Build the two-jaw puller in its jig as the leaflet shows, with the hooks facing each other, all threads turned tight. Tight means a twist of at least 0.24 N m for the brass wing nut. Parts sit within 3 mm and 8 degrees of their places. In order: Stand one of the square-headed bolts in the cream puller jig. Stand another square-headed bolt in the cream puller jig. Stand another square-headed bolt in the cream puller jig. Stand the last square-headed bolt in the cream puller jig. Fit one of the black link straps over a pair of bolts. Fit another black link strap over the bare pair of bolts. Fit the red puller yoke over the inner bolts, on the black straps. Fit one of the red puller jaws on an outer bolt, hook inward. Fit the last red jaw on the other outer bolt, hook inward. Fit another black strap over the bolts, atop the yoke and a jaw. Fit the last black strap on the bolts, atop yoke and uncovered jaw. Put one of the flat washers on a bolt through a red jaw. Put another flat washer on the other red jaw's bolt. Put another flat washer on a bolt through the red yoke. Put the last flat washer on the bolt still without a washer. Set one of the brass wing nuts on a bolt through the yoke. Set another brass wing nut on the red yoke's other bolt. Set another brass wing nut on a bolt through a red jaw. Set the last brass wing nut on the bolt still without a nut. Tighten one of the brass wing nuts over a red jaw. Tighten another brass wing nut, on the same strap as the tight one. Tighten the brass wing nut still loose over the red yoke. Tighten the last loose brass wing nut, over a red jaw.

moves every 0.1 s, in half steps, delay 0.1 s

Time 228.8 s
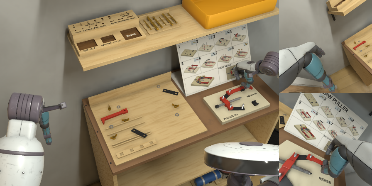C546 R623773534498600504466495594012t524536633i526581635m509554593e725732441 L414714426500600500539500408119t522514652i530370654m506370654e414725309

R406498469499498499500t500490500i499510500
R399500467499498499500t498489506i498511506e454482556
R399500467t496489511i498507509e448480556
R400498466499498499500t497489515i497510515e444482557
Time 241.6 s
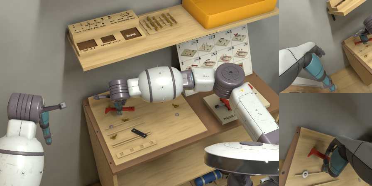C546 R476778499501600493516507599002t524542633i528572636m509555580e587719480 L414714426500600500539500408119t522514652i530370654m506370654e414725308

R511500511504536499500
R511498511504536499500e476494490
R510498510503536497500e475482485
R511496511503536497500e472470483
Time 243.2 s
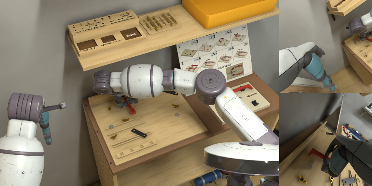C546 R485784509500600500592500540002t524541633i527571635m509556579e568719471 L414714426500600500539500408119t522514652i530370654m506370654e414725309

R500530500e503534506
R501522499
R500510500
hold
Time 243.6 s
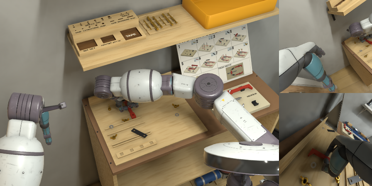C546 R485790509500600500592500539002t524541633i527571635m509556579e568724472 L414714426500600500539500408119t522514652i530370654m506370654e414725309

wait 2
R500502500t501506499i502493496
Rt500502500i500497499
Rt500499500i500501500
R500502500
Rt500499500i500501500
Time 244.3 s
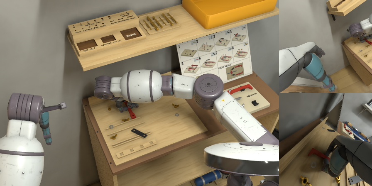C546 R485790509500600500592500539004t524540633i527572636m509556579e568724472 L414714426500600500539500408119t522514652i530370654m506370654e414725309

Rt500499500i500501500
Rt500497500i499503500
Rt500494501i499508500m500499504
Rt500495500i499506500m500498509
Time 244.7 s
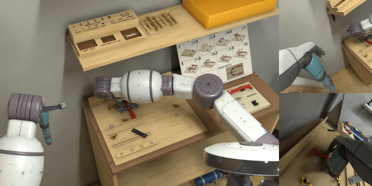C546 R485790509500600500592500539011t524536634i526578635m509556581e568724472 L414714426500600500539500408119t522514652i530370654m506370654e414725309

Rt500499500m500498509
R500498500t500502500m500499509
R500490500t500502500
R500480500m500500504
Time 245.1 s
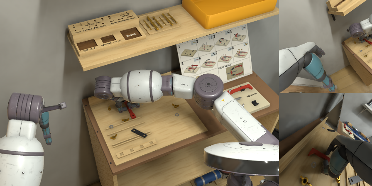C546 R485789509500600500592500539010t524536634i526580636m509554591e568724472 L414714426500600500539500408119t522514652i530370654m506370654e414725309

R500468500e499472496
R500460500e499460493
R500456500e499462493
R500464500e499468493
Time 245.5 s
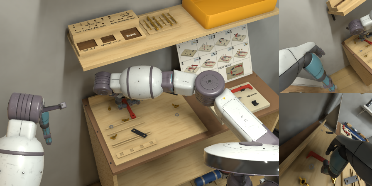C546 R485781509500600500592500539010t524536633i526580636m509554592e568717471 L414714426500600500539500408119t522514652i530370654m506370654e414725309

R499478501
hold
R500502500
hold
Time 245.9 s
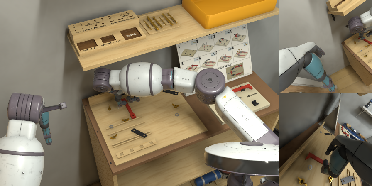C546 R485779509500600500592500539010t524536633i526580636m509554592e568715470 L414714426500600500539500408119t522514652i530370654m506370654e414725308

R500500500500494500500
R500500500500458500500e538502522 Le500500500
R500500500501420501500
R503500500500402503500
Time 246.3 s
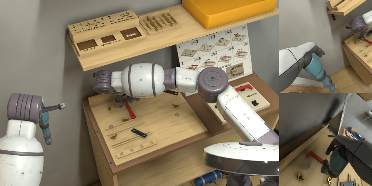C546 R484779509501600500570499572010t524536633i526580636m509554592e575714474 L414714426500600500539500408119t522514652i530370654m506370654e414725308

R503496500499398501500
R503498500499398501500e600476534
R500500500500398503500
R500500500499398504500e607496530
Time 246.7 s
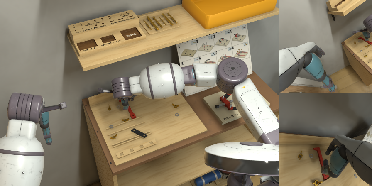C546 R485779509501600500501499600010t524536633i526580636m509554592e596709481 L414714426500600500539500408119t522514652i530370654m506370654e414724308

R503502500497398503500
R503500503497402503500e600518523
R501500501497406506500
R500498500497414506500
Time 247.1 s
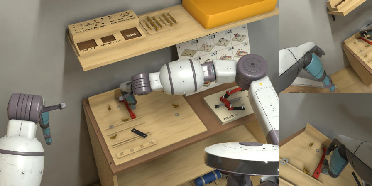C546 R485779509501600500435501576010t524536633i526580636m509554592e615712486 L414714426500600500539500408119t522514652i530370654m506370654e414725309

R501500501499422504500e555532511
R501502501497426503500
R501498501497428503500
R501504501497430503500
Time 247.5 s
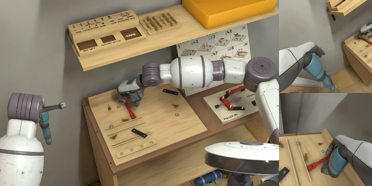C546 R485779509501600501405501531010t524536633i526580636m509554592e623720488 L414714426500600500539500408119t522514652i530370654m506370654e414724308

R499502504497436503500
R497500506496452501500
R497496506497468500500
R493494507499472501500e483516500
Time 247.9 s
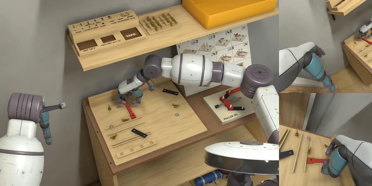C546 R484778510500600500400500499010t524536633i526580636m509554592e621729489 L414714426500600500539500408119t522514652i530370654m506370654e414724308

R491498508499470501500
R493500513500468500500
R493502513500466500500
R491502511499466499500
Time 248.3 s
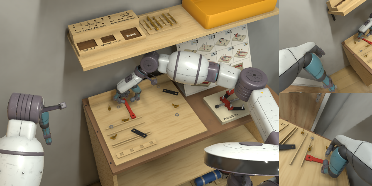C546 R483778512500600500403500474010t524536633i526580636m509554592e615734488 L414714426500600500539500408119t522514652i530370654m506370654e414724308

R491502511499468499500
R493504507500476500500
R496508504500484500500e477504497
R499506504500490500500
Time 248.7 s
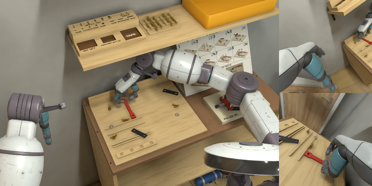C546 R481779514499600500409499458010t524536633i526580636m509554592e607737487 L414714426500600500539500408119t522514652i530370654m506370654e414725308

hold
hold
hold
R506518489501504499500
R512536478500506497500
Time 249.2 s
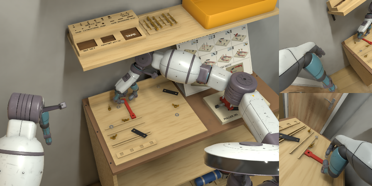C546 R481780514499600500409500458010t524536633i526580636m509554592e608737487 L414714426500600500539500408119t522514652i530370654m506370654e414725309

R512544480
R507538490500502500500
R503532494e511510500
R500522497
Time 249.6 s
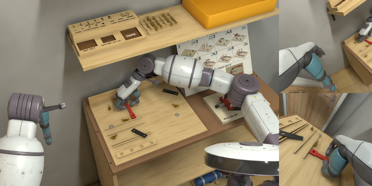C546 R484789510501600500408501460010t524536633i526580636m509554592e611741488 L414714426500600500539500408119t522514652i530370654m506370654e414725309

R500510500
hold
hold
hold
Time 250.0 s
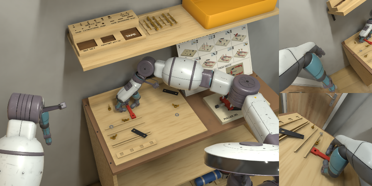C546 R483790510500600500408500460010t524536633i526580635m509554592e611741488 L414714426500600500539500408119t522514652i530370654m506370654e414725308

Rt500503500i500497501
Rt500504500i501495501
Ri501495500
Rt500503500i501495500
Rt500498500i500495500
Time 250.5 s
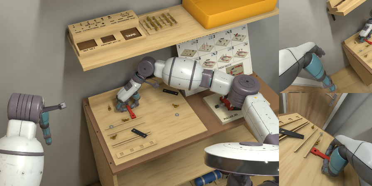C546 R483790510501600500408500460004t524540634i527574635m509554592e611741488 L414714426500600500539500408119t522514652i530370654m506370654e414725308

Ri500495500
Rt500501499i500499500
Rt501507497i501498498m500500497
Rt501510496i501495497m500499496
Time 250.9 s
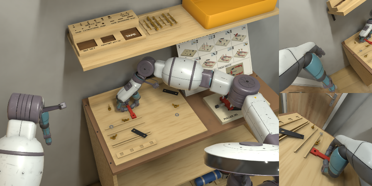C546 R484790510501600500408501460002t524540633i527572634m509554591e611741488 L414714426500600500539500408119t522514652i530370654m506370654e414725308

Rt501509496i501494497
R500498500t501509497i501492497m500500496
R500492500m500500496
R499484501m500500496
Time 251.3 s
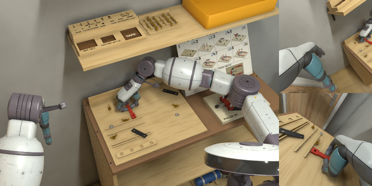C546 R484790510501600500408501460001t524541633i527572635m509554586e611741488 L414714426500600500539500408119t522514652i530370654m506370654e414725308

R499478501m500500496
R500472500
R501468499m500500496
R500472500
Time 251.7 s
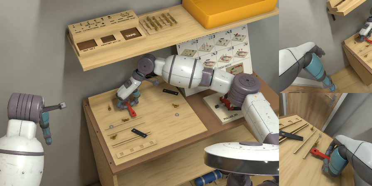C546 R484784510501600500408501460001t524541633i527572635m509553581e611739488 L414714426500600500539500408119t522514652i530370654m506370654e414725308

hold
Rm500502498
hold
hold
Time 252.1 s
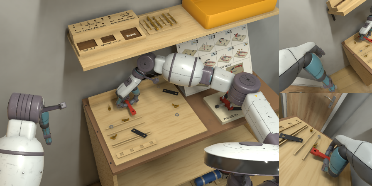C546 R483783510501600500408501460002t524541633i527572635m509555579e611738488 L414714426500600500539500408119t522514652i530370654m506370654e414725308

R501468499500502500500e503480500
R510444496500504500500e513466502
R541444485501512501500e559466507
R578468474500522503500e609476509
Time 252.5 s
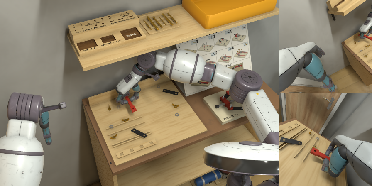C546 R487775509501600501407501464002t524542633i527572635m509555579e616733489 L413714426500600500539500408119t522514652i530370654m506370654e414724308

R599482470500530503500e637480504
R607494469499532501500e636482496
R607498466499532501500e633482488
R604498466500532500500e626480481
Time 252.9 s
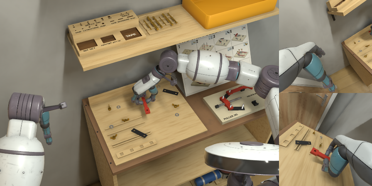C546 R512773501499600501401499490002t524542633i527572635m509555579e645728488 L414714426500600500539500408119t522514652i530370654m506370654e414724308

R604498466500532500500e618484475
R605498471499532501500e616486468
R608498476499532501500e614492462
R608496485500530500500e607492458
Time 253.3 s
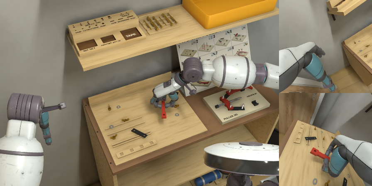C546 R534773496498600502401498514002t524542633i527572635m509555579e671726481 L414714426500600500539500408119t522514652i530370654m506370654e414724308

R609500495499530499500e603496454
R609498503499532499500e598502449
R607498510500532500500e594504445
R606498514501532499500i502491495e591504442
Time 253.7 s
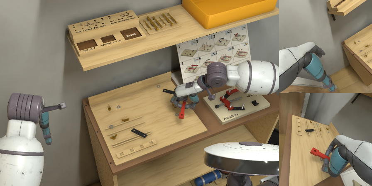C546 R558773497498600503407497537002t524542633i527572635m509555579e694726470 L414714426500600500539500408119t522514652i530370654m506370654e414724308

R607498516501532499500e586508439
R609500517501532499500e582510435
R607498519501532499500e579510432
R606496517501530499500e570510432
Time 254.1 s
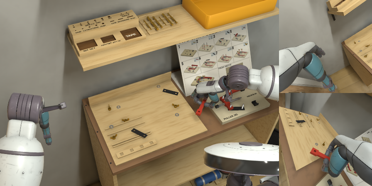C546 R581773501498600504419496559002t524541633i527572635m509555579e712728456 L414714426500600500539500408119t522514652i530370654m506370654e414724308

R607498516500530497500e568512432
R606498517500532497500
R607500519501532499500
R607498519501532499500
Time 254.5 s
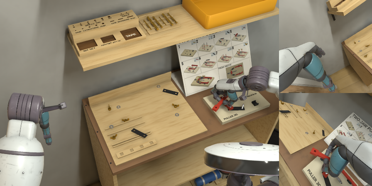C546 R601773504499600505433496574002t524541633i527572635m509555579e726732440 L414714426500600500539500408119t522514652i530370654m506370654e414725308

R609498517501532499500
R606498517501532499500
R606498517501532499500
R600500517501530499500
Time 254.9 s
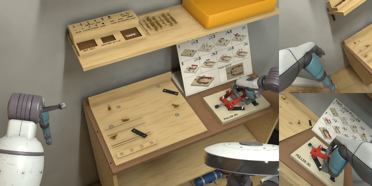C546 R628773508500600506455495589002t524541633i527572635m509555579e736735424 L414714426500600500539500408119t522514652i530370654m506370654e414725308

R575510511501522499500
R547520508501514499500
R518516505
R504504501
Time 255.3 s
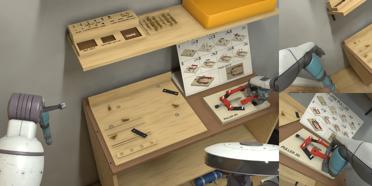C546 R636776510501600506463494593002t524541633i527572635m509555579e740737416 L414714426500600500539500408119t522514652i530370654m506370654e414725308

R500498500
hold
R500500500
R500506500500502500500
R501512501500504500500
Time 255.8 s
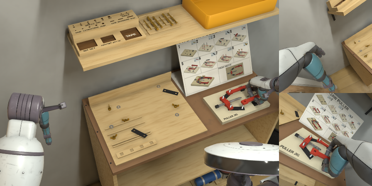C546 R636777510501600506464495593002t524541633i527572635m509555579e740737416 L414714426500600500539500408119t522514652i530370654m506370654e414725308

R501514501500504500500t501507498
R500512500
hold
hold
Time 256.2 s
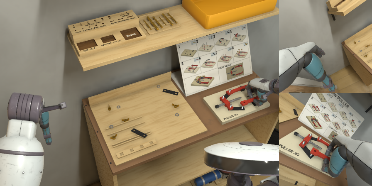C546 R637779510502600506465495594002t524541633i527571635m509555579e740737416 L414714426500600500539500408119t522514652i530370654m506370654e414725308

hold
R500510500
R500518500
R500522500
